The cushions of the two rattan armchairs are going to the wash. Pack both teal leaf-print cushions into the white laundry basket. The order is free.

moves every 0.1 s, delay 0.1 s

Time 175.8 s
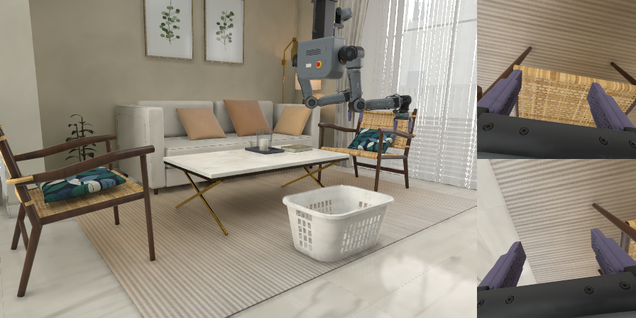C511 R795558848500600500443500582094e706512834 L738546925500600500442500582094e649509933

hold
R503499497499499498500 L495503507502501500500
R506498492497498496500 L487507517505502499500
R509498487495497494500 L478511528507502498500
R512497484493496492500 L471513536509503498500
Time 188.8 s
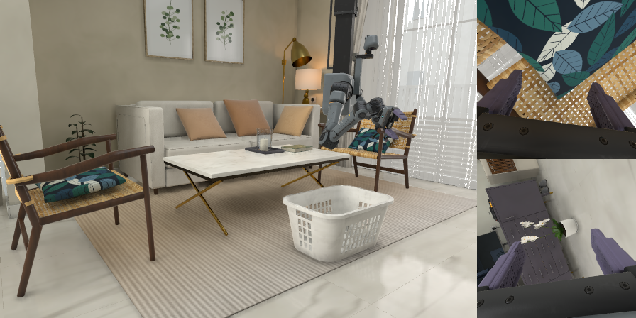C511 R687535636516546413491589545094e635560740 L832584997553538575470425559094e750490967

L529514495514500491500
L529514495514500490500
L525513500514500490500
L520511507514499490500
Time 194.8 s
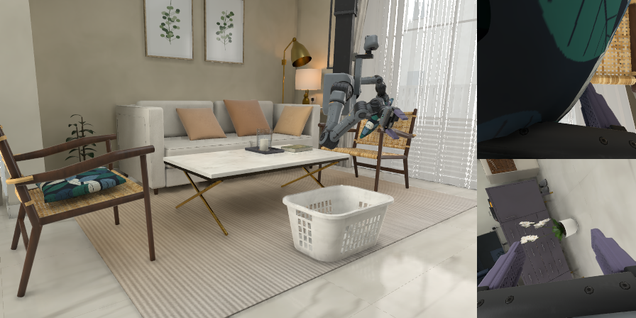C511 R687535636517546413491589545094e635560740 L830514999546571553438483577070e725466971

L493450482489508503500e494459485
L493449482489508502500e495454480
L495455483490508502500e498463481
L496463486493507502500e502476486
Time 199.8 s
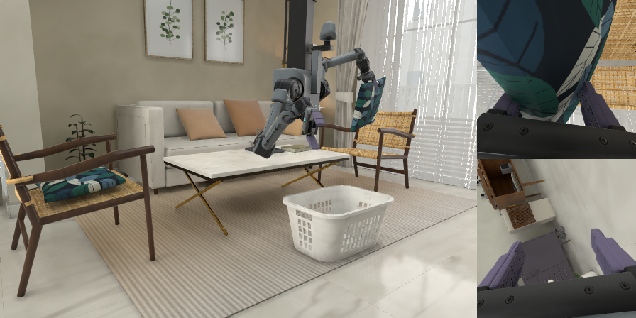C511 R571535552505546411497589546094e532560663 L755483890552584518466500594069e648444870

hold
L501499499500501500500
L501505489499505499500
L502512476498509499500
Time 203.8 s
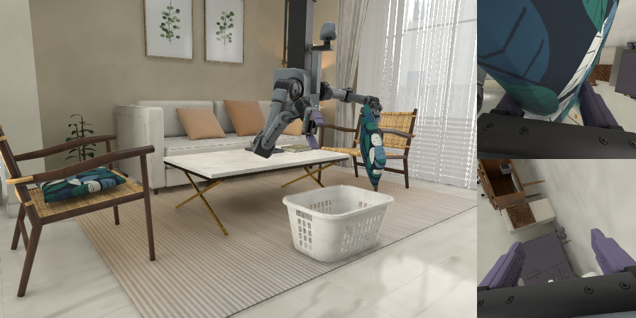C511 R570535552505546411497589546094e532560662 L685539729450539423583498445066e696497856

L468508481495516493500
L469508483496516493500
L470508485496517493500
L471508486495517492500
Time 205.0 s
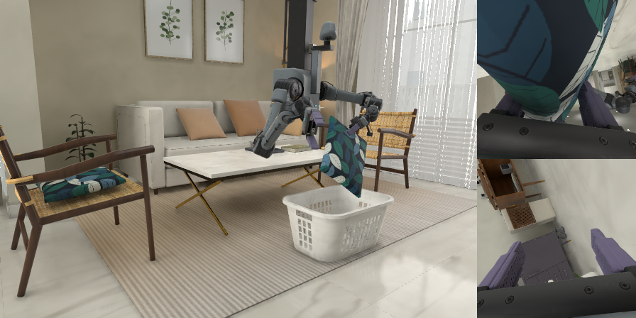C511 R570535552505546411497589546094e532560662 L646551711421552467515465407066e716504809

L484507496495516491500
L486507496496516491500
L489507496496516492500
L490507496496516492500
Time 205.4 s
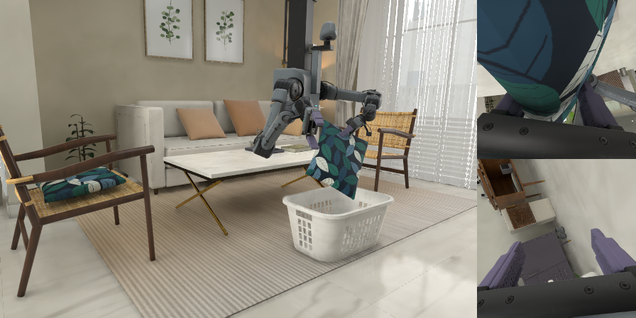C511 R570535552505546411497589546094e532560662 L639554709423561484487459410066e717500792

L492506496496516491500
L494505497496516491500
L496504496496515492500
L498505496496515492500
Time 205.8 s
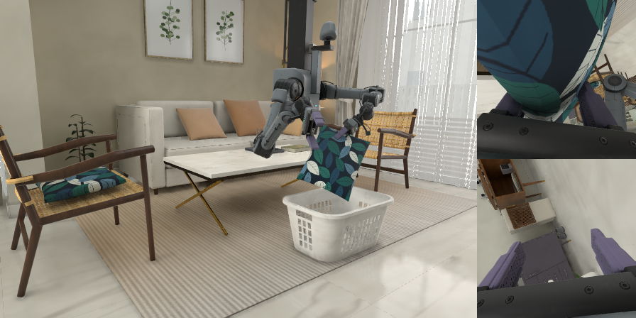C511 R570535552505546411497589546094e532560662 L635557708430571499459458419066e714494777

L499504496495516491500
L501504496496515492500
L501502496498509495500
L500500498498503499500
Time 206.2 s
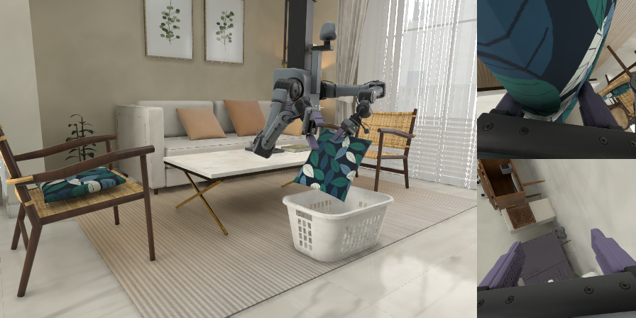C511 R570535552505546411497589546094e532560662 L635560706441580511436461434066e710487764

L501499500
hold
hold
hold
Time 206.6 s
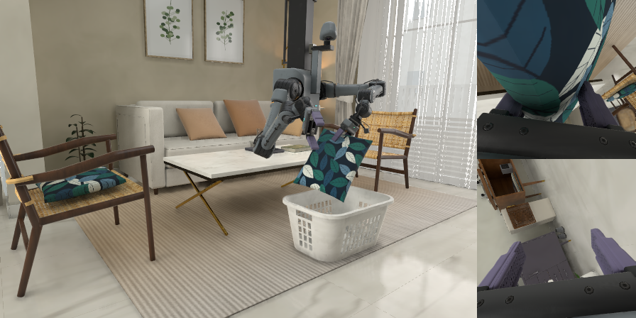C511 R571535552505546411497589546094e532560662 L635560706442581511434461436066e709486763

L499499498
hold
L500499499
hold
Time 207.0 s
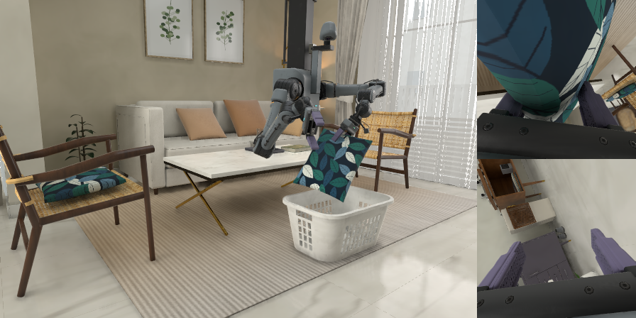C511 R570535552505546411497589546094e532560662 L635560705442581511434461436066e709486763

hold
hold
L503501498497507497500
L506504498496513493500e489481483
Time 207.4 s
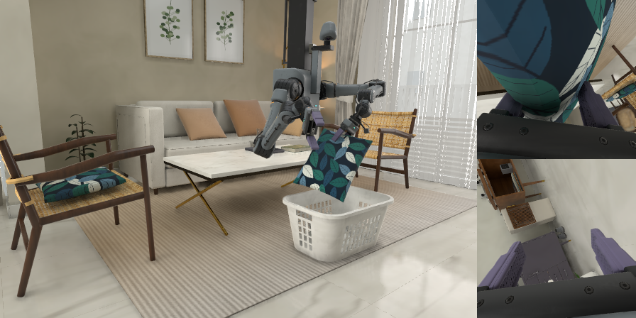C511 R570535552505546411497589546094e532560662 L635560705443581512433461437066e709486763

L506512497496514493500
L505522496496512494500
L504536498497506497500
L504548501498502501500
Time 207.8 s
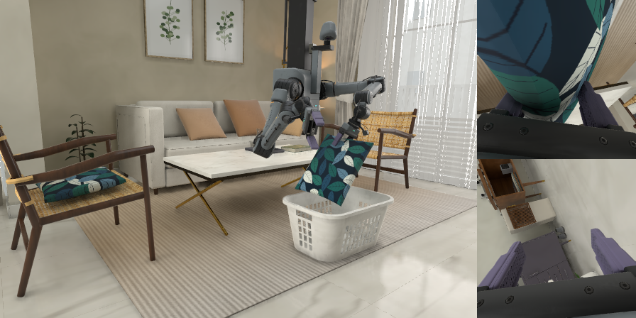C511 R570535552505546411497589546094e532560663 L637568704454587517418466454066e704481755

L504553503498500502500
L504552503497500502500
L506552503497500503500
L507551504496499505500
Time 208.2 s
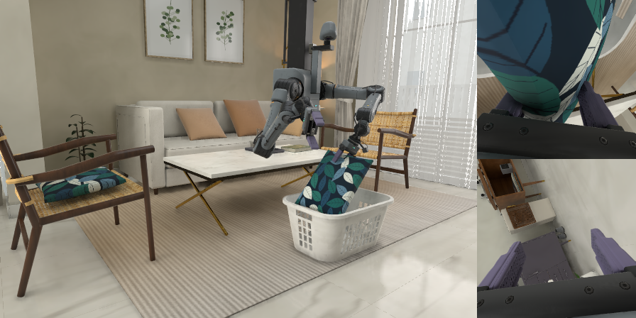C511 R571535552505546411497589546094e532560663 L639592705452586516419463455066e703494753

L508551505496499505500e499530506
L510551507496500505500
L510550507495500505500
L509548506495500505500
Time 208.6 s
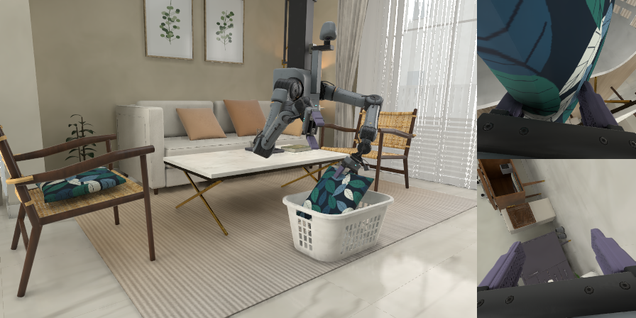C511 R570535552505546411497589546094e532560663 L643615708445583512422455457066e702509755

L508541505495500505500
L507533504495500506500
L508529504496499506500
L508529505496499505500
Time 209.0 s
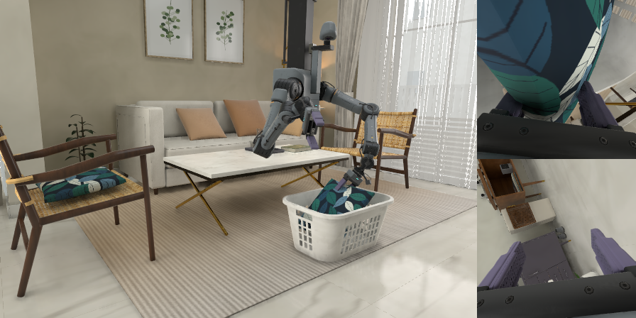C511 R570535552505546411497589546094e532560663 L646633710439579507426446460066e699521757

L508530505495500505500
L508529505495500506500
L507529505496500506500
L507528504496500505500
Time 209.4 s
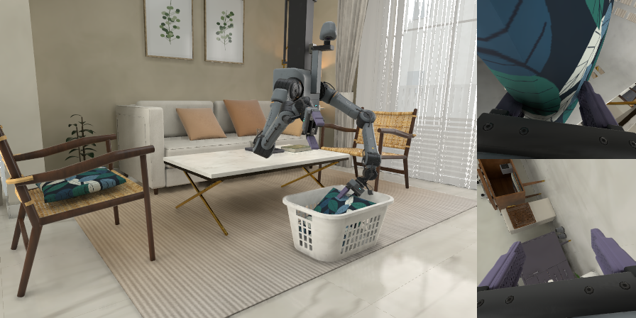C511 R570535552505546411497589546094e532560663 L650647712433574503431438462066e694532759

L506524503496500504500
L505519503497500504500
L503510502
hold
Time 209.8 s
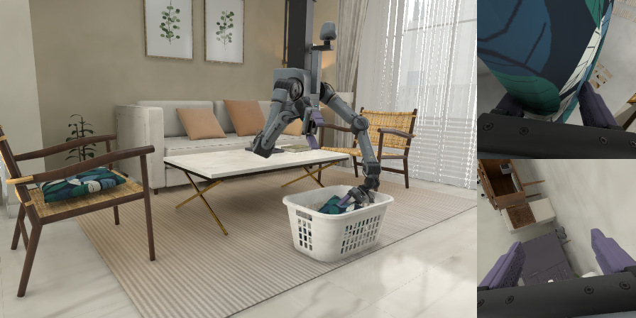C511 R570535552505546411497589546094e532560663 L652657714429570500434433465066e685541757

hold
hold
L500499499498500501500
L499500499499500500528
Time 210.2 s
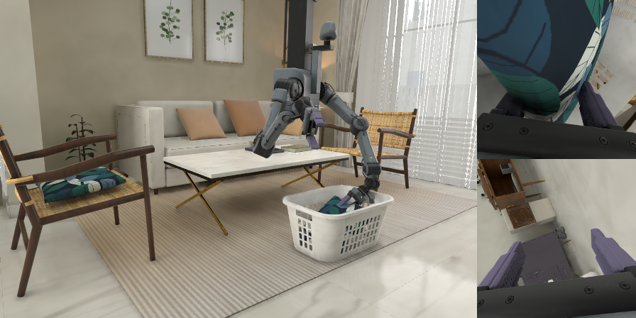C511 R571535552505546411497589546094e532560663 L653657714429570500434433465066e684542757

hold
hold
hold
hold
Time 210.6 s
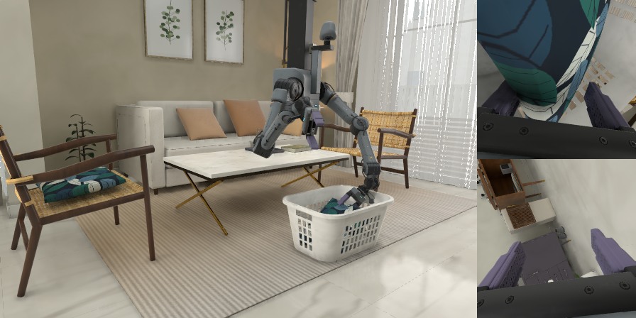C511 R570535552505546411497589546094e532560663 L652657714429571500434434465093e684542757

hold
L501499500
L505494500
L511488500
